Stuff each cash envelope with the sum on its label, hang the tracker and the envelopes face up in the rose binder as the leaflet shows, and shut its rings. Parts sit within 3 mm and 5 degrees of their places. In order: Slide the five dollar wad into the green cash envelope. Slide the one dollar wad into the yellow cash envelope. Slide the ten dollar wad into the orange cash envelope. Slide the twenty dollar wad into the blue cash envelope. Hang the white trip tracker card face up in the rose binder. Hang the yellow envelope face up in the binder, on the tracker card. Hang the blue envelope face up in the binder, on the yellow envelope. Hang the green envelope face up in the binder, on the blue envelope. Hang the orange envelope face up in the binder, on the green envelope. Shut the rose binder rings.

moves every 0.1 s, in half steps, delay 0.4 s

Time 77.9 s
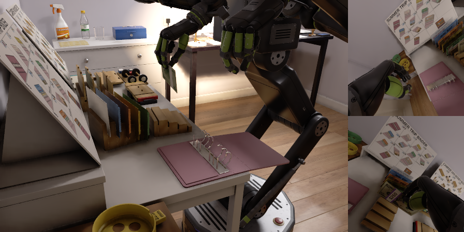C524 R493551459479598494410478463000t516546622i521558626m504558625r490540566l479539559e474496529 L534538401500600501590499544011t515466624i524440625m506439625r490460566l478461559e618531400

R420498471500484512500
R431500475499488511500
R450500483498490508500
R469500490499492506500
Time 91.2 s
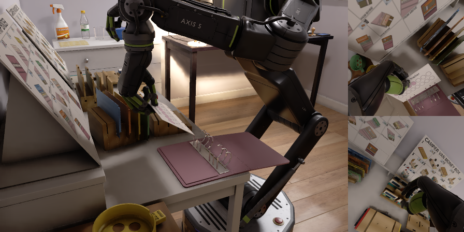C524 R452542519500600501408500461012t515534624i523560626m506561625r490540566l479539559e473493607 L490566408559575528571435525000t516454622i520443625m503443626r490460566l478461559e553527403

L503516499498500499500
hold
hold
hold
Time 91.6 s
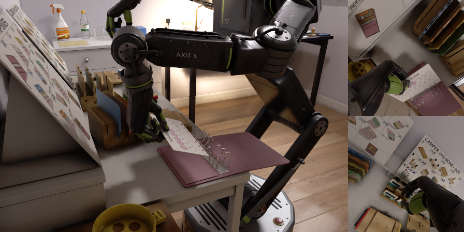C524 R452542519500600501408501461012t515534624i523560626m506561625r490540566l479539559e473493607 L495579405570564532563424517000t516454622i520443625m503443626r490460566l478461559e551532405

hold
hold
hold
hold
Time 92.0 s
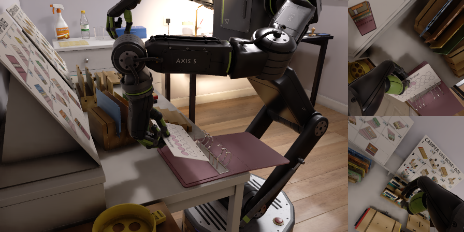C524 R452542519500600501408501461012t515534624i523560626m506561625r490540566l479539559e473493607 L494581405570564531562424517000t516454622i520443625m503443626r490460566l478461559e551532406

hold
L503498504
hold
L501498503
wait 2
L515506506495498493500
L529514514488496484500
L533514514492496486500
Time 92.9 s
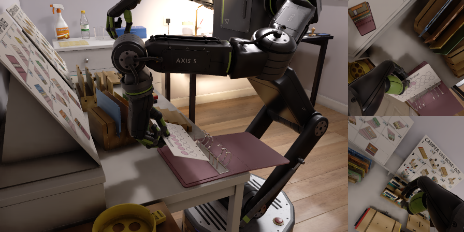C524 R452542519500600501408501461012t515534624i523560626m506561625r490540566l479539559e473493607 L494581406570564532562424517000t516454622i520443625m503443626r490460566l478461559e551532406

L530510512499498490500e511498492
L521510507502500492500e506492494
L511510504503500495500e498496499
L505510503502500497500e494500503
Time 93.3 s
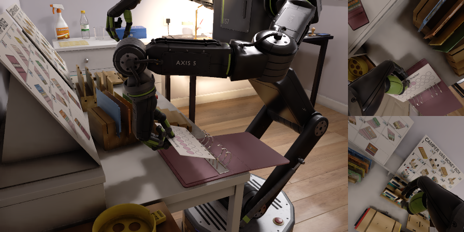C524 R452542519500600501408501461012t515534624i523560626m506561625r490540566l479539559e473493607 L499583408574560530556420523000t516454622i520443625m503443626r490460566l478461559e552534405

L502512501502500497500
L502516501502500497500
L502518501502500497500
L500520500503500495500
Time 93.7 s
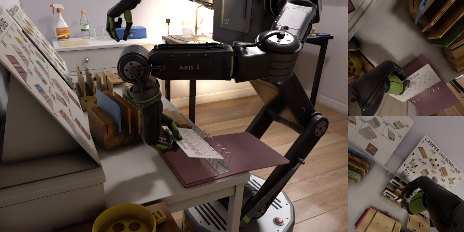C524 R452542519500600501408500461012t515534624i523560626m506561625r490540566l479539559e473493607 L502586409577556531552417522000t516454622i520443625m503443626r490460566l478461559e553533404

L500522500504500493500t500498499m501503499
L499514502m501504499
Lt500497499m501506498
L502498501t501493498i500506498m501506498
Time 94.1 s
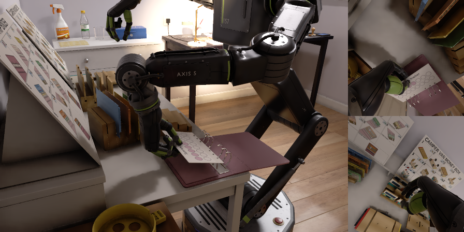C524 R453542519500600501408501461012t515534624i523560626m506561625r490540566l479539559e473493607 L502590409579553532549415520000t516454622i520443625m503443626r490460566l478461559e551534407

Lt502491497
L502500501500500500500t501493498i500504499m501503499
L503514499506502497500t500498499i500502499m500501499
L501526498509502496500t499502500i500499500m499498500
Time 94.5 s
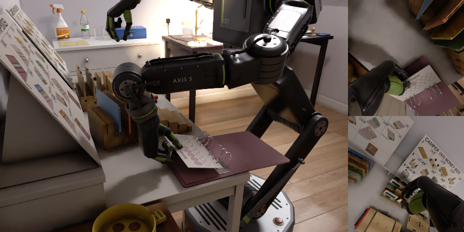C524 R452542519500600501408501461012t515534624i523560626m506561625r490540566l479539559e473493607 L502592409580551532547414519000t515457623i520446625m504446625r490460566l478461559e549535408

L498518499507500499500t499502500
L497502498501500503500i499499500
L489496496496500507500
L482496492495500513500
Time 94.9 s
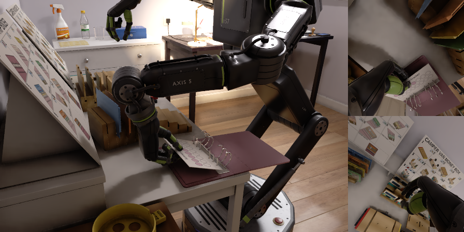C524 R452542519500600501408500461012t515534624i523560626m506561625r490540566l479539559e473493607 L502595409581548534546412515000t516458623i521445625m504445625r490460566l478461559e547536410

L474494490494500519500m500499500
L470488488490500522500
L482476492489500524500t500501500i501501500
L498464499489500524500t500503500i502500500m501499500
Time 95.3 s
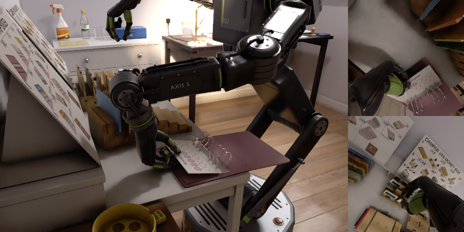C524 R453542519500600501408501461012t515534624i523560626m506561625r490540566l479539559e473493607 L499596408578553533550415516001t515459623i520443625m504444625r490460566l478461559e546536410

L507446513487500527500t500504501i502499500m502499500
L504430525487498532500i502498500
L496428537487494532500t500503501i502499500m502500500e548480472
L485434544485494531500m501500500
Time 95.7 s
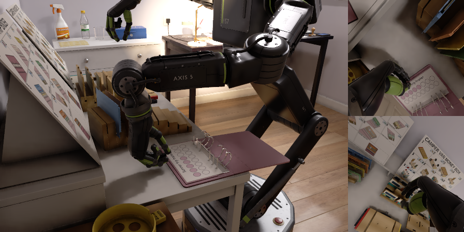C524 R452542519500600501408501461012t515534624i523560626m506561625r490540566l479539559e473493607 L494592406568568528564426522002t515460623i521444625m504443625r490460566l478461559e552535406

L475438548482494531500i501500500
L473442549482494531500
L473446552485494531500
L473450553485492531500
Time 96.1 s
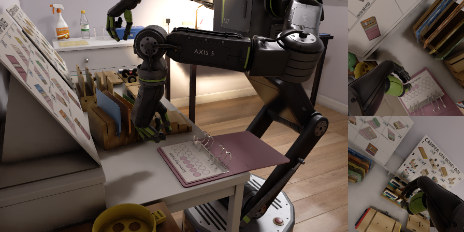C524 R453542519500600501408500461012t515534624i523560626m506561625r490540566l479539559e473493607 L492578413549585521579447532006t515464624i523443625m506442625r490460566l478461559e563531399

L469456556482492531500
L468464558482494531500
L468474562483494530500
L465484563483494530500
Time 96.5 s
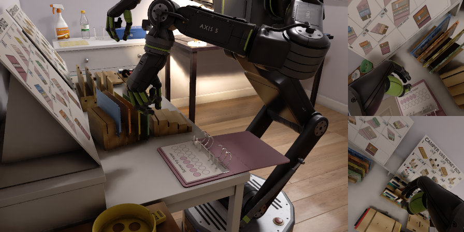C524 R452542519500600501408501461012t515534624i523560626m506561625r490540566l479539559e473493607 L485567423526596512586472541007t515464624i523443625m506442625r490460566l478461559e563530399

L461492565482494531500e456514526
L462500568484494532500e452518533
L463510566485494531500e454524538
L467520559485494526500
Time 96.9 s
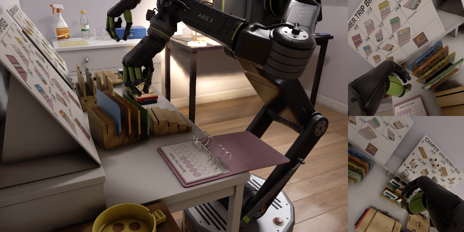C524 R452542519500600501408501461012t515534624i523560626m506561625r490540566l479539559e473493607 L476561436502600499588498548007t515464624i523443625m506442625r490460566l478461559e556531402

L479526538490496517500
R503498499 L492526518495498509500
L500516504
hold
